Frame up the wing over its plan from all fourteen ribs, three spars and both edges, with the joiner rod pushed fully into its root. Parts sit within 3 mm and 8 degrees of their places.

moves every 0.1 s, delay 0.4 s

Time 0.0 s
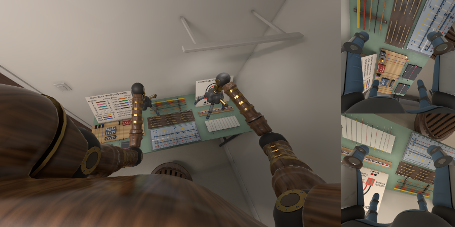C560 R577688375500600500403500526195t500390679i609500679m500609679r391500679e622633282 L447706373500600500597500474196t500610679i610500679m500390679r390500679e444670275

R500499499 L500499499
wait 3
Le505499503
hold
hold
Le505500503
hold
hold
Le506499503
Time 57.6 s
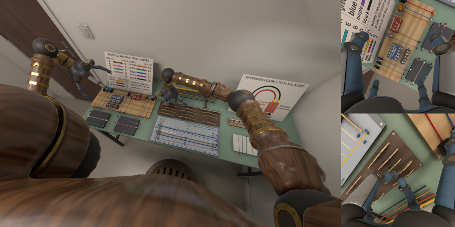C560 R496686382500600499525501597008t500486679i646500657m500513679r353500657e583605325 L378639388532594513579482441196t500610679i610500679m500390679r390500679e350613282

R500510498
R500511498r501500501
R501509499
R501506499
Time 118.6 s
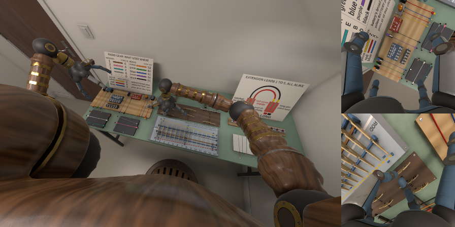C560 R492688362500600500524500597008t500486679i646500658m500513679r354500658e587617318 L378639388532594513578482441196t500610679i610500679m500390679r390500679e350613283

R501502499
hold
hold
hold
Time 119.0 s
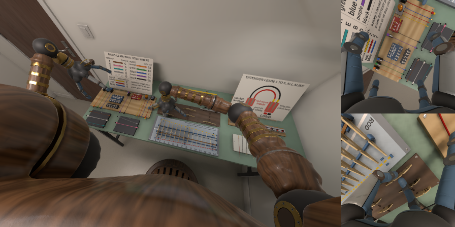C560 R492693362500600500524500597008t500486679i646500658m500513679r354500658e586619316 L378639388532594513579482441196t500610679i610500679m500390679r390500679e350613283

Rt500505500m500496500
hold
Rt500505500m500495500
Rt500503500m500495500
Rt500503498i499500501m500497498r501500501
Rt500504497i494500505m500495496r505500504
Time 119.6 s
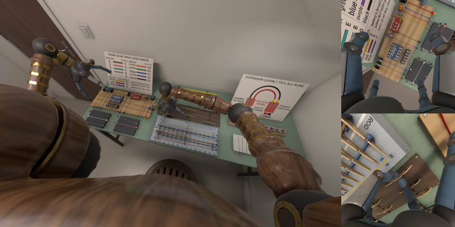C560 R492693362500600500524500597006t500487679i646500658m500513679r354500658e587619316 L378639388532594513578482441196t500610679i610500679m500390679r390500679e350613283

Rt500506497i492500506m500493496r506500505
Ri492500506r507500506
R500497499i493500505r506500505
R500493499i495500504r507500505e499494504
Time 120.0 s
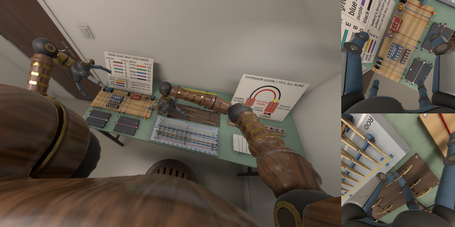C560 R492693362500600500524500597000t500491680i646500658m500510680r354500658e587619316 L378639388532594513578482441196t500610679i610500679m500390679r390500679e350613283

R501486499i495500504r506500504
R501479499
R503479496500498500500
R508484491500493500500
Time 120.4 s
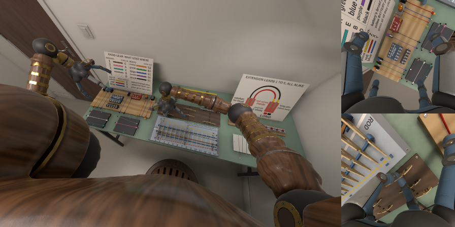C560 R492693362500600500524500597000t500492679i637500664m500510680r362500664e586619316 L378639388532594513578482441196t500610679i610500679m500390679r390500679e350613283

R517491482500485500500e519493498
R528496472500475500500r501500501e531493493
R536498464500468500500e540494488
R540499459499463500500e544491486
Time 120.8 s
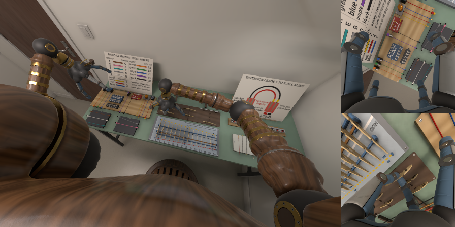C560 R493686361500600500523500597000t500492679i632500668m500510680r367500667e588616318 L378639388532594513578481441196t500610679i610500679m500390679r390500679e350613282

R541500457499461499500e544487485
R542500456499461499500e543483484
R542500456499461499500e543480482
R542501457499461499500e542477482
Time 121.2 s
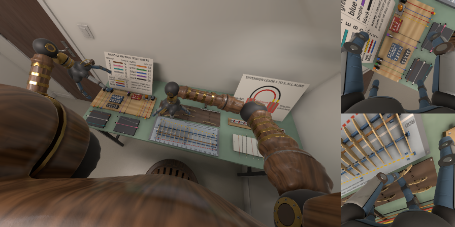C560 R503683350499600501488499599000t500492679i632500668m500510680r368500668e602614314 L378639388532594513578481441196t500610679i610500679m500390679r390500679e350613282

R541503458499463499500e539475482
R539504461498465499500e535475482
R531503468498472499500e526478486
R521503478499481500500e516484491
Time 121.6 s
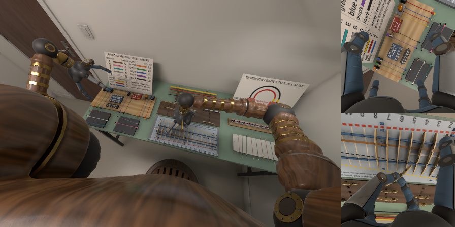C560 R521683332499600501434499575000t500492679i632500668m500510680r368500668e622607306 L378639388532594513578481441196t500610679i610500679m500390679r390500679e350613283

R511502488499490500500
R505501495499496499500
hold
hold
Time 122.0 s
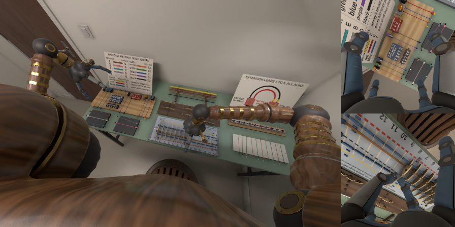C560 R536685316500600501406499533000t500492679i632500668m500510680r368500668e638597298 L378639388532594513578482441196t500610679i610500679m500390679r390500679e349613283

hold
R501504499500500502500
R502509499500500503500
R502511499
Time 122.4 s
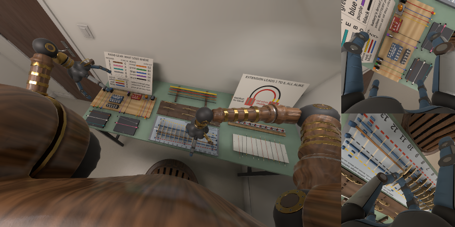C560 R539685312500600500403500524000t500492679i632500668m500510680r368500668e640594296 L378639388532594513578481441196t500610679i610500679m500390679r390500679e349613283

R501510499
R500507499
R500505499
R501504499
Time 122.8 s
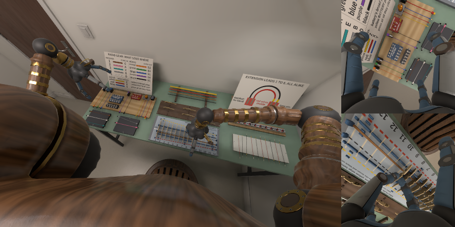C560 R539687313498600500403498524000t500492679i632500668m500510680r368500668e641595295 L378639388532594513579482441196t500610679i610500679m500390679r390500679e349613283

R501503498
R501502498
hold
hold
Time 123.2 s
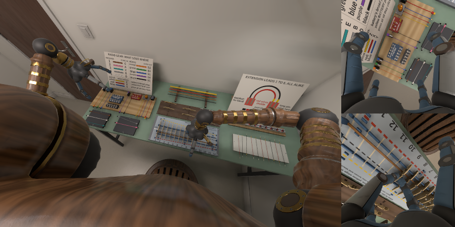C560 R539691313498600500403498524000t500492679i632500668m500510680r368500668e641597294 L378639388532594513578481441196t500610679i610500679m500390679r390500679e349613283

Rt500502499m500496498
Rt500499500m500499500
Rm500501500
Rt500498500m500502500
Rt500498500m500503500
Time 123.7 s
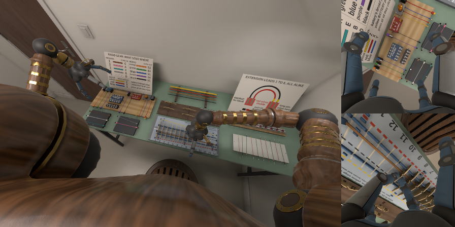C560 R539692312498600500403498524000t500492679i632500668m500510680r368500668e641597294 L378639388532594513578482441196t500610679i610500679m500390679r390500679e349613283

Rt500497500m500503500
Rt500495500m500504500
Rt500495500
Rm500501500
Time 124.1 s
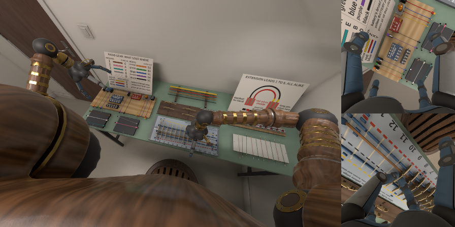C560 R539692312498600500403498524002t500490679i632500668m500512680r368500668e641597294 L378639388532594513578482441196t500610679i610500679m500390679r390500679e349613283

Rt500498500m500501500
R500498499t500501500
R500494499
R501490499t500501500i502500498r498500498
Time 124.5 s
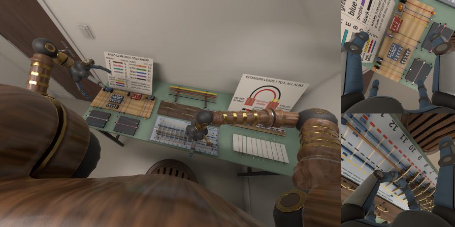C560 R539692312498600500403498524009t500485679i632500668m500514679r368500668e641598294 L378639388532594513578482441196t500610679i610500679m500390679r390500679e349613283

R501485499i508500494r492500494
R500485503501502500500i511500492m500499500r489500492
R500488509500507500500i510500493r490500493
R500493519499515500500t500501500i506500495r493500495
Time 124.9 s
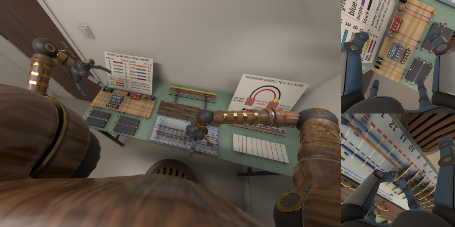C560 R539690312498600500403498524010t500486679i632500668m500515679r368500668e641597294 L378639388532594513578482441196t500610679i610500679m500390679r390500679e349613283

R500497532500525500500i503500497r497500497
R499499542500532500500e489514504
R499500548500537499500i505500496r497500497e485515508
R499500550500539499500i503500497e482516509
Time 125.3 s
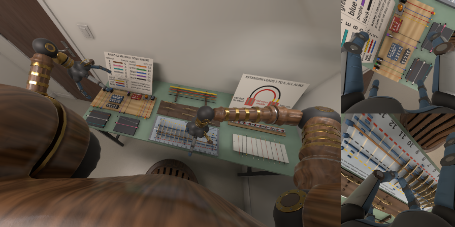C560 R539685316498600500405498532009t500486679i644500660m500514679r357500660e641595294 L378639388532594513579482441196t500610679i610500679m500390679r390500679e349613283

R498500550500538500500i504500496r495500496e481517509
R499500550501538500500r495500496e479515511
R499500550501539499500r497500497e477513514
R499501548501538499500r499500499e475511515
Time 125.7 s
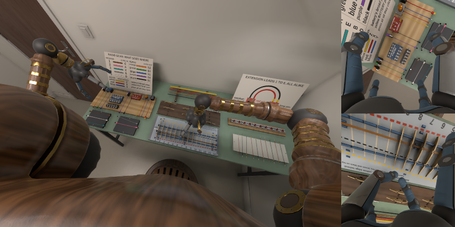C560 R539685335499600500433499574008t500487679i644500660m500514679r358500661e637601296 L378639388532594513579482441196t500610679i610500679m500390679r390500679e349613283

R499502546501535499500r499500499e476509514
R499502536501528499500e479506512
R500501524502518499500
R501500513502510500500
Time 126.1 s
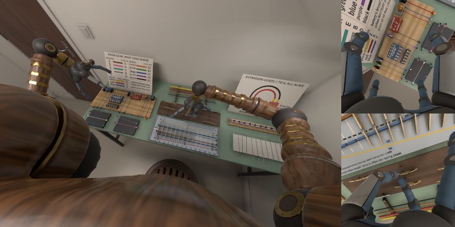C560 R538685357499600499486501599008t500487679i646500657m500514679r355500658e628607301 L378639388532594513579482441196t500610679i610500679m500390679r390500679e349613283

hold
hold
hold
hold
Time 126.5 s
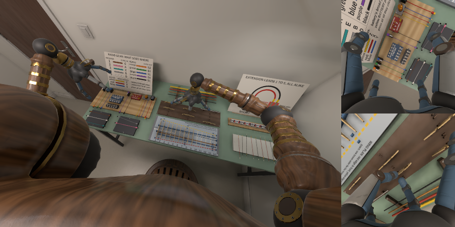C560 R538686371500600499523501597008t500487679i646500657m500514679r355500659e619610306 L378639388532594513579482441196t500610679i610500679m500390679r390500679e349613282

R500507499
R500513499
R500514498
R500511498
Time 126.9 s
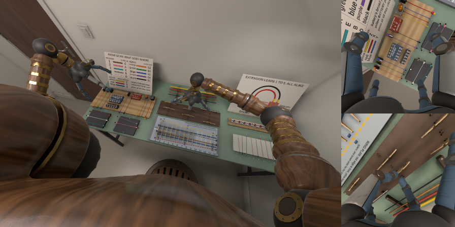C560 R538686372500600499524501597008t500487679i646500657m500514679r355500659e619611306 L378639388532594513579482441196t500610679i610500679m500390679r390500679e349613282

R500508498
R500505499
R501503499
hold
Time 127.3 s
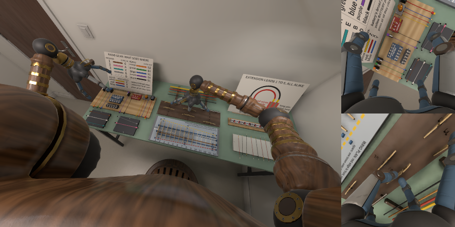C560 R538691372500600499524501597008t500487679i646500657m500514679r355500659e618613305 L378639388532594513578482441196t500610679i610500679m500390679r390500679e349613282

R501499499
hold
hold
hold
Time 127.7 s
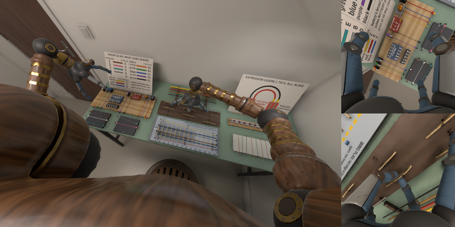C560 R538694372500600499524501597008t500487679i646500657m500514679r355500659e617614304 L378639388532594513578482441196t500610679i610500679m500390679r390500679e349613282

Rt500506500m500494500r499500499
hold
Rt500506499m500494499
Rt500502498i499500501m500496497
Rt500503497i495500504m500494496r501500500
Ri493500506r503500502
Rt500505498i493500506m500494497r503500503
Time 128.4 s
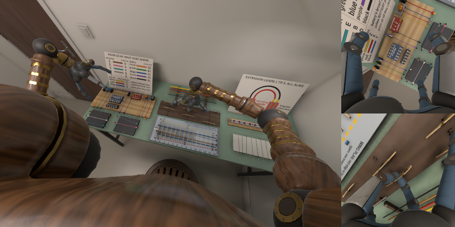C560 R538693372500600500524500597001t500491680i646500657m500511680r356500660e617614304 L378639388532594513578482441196t500610679i610500679m500390679r390500679e349613282

Ri494500505r501500501
Rt500504499i493500505
Ri494500505
R501497499
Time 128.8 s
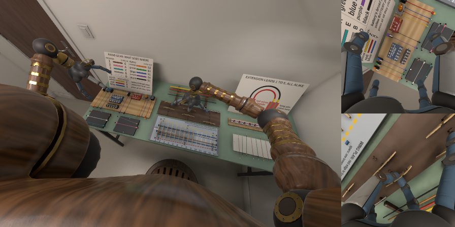C560 R538693372500600500524500597000t500491679i641500661m500510679r362500664e617614304 L378639388532594513578482441196t500610679i610500679m500390679r390500679e349613282

R501492499e500494504
R501486499i501500499r501500501e501491505
R500480499i503500497e502491505
R501479495500497500500
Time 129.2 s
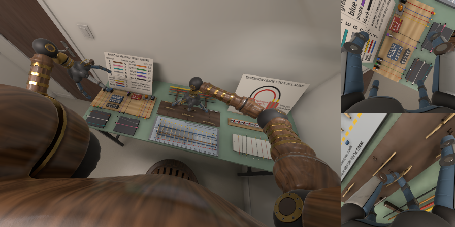C560 R538693372500600500524500597000t500492679i635500667m500510679r361500664e617614304 L378639388532594513579482441196t500610679i610500679m500390679r390500679e349613283

R502483489500493500500i499500500
R503490478500485500500i496500502
R506496465500475500500e518493490
R508499455500468500500e523491486
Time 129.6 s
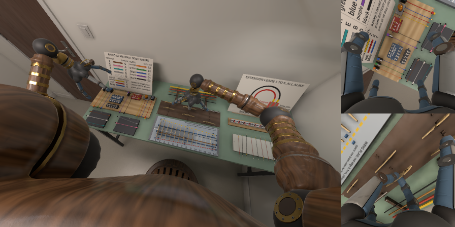C560 R538687372500600500524500597000t500492679i635500667m500510679r362500664e619611305 L378639388532594513579481441196t500610679i610500679m500390679r390500679e349613282

R509499449500463500500e525490484
R509500446499461500500e524488485
R509500446499461500500e523485486
R509500446499461500500e521482488
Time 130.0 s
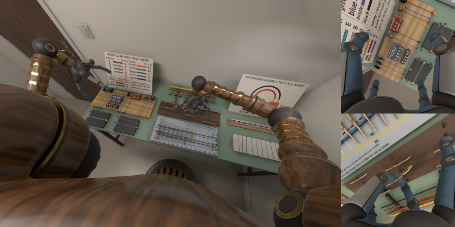C560 R539683360500600501495499600000t500492679i631500668m500510679r362500665e625609302 L378639388532594513578481441196t500610679i610500679m500390679r390500679e349613282

R509501446499461499500
R509503448499463499500
R508504451498466500500
R507504460498472500500
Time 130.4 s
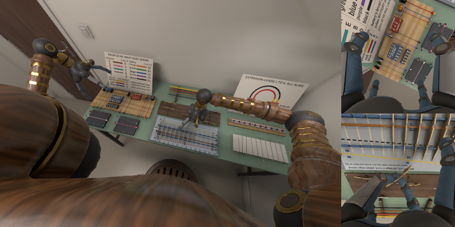C560 R543683338500600501440499580000t500492679i631500668m500510679r362500665e636603295 L378639388532594513578481441196t500610679i610500679m500390679r390500679e349613283

R505503473499481500500
R503502486499490500500
R502501494
hold
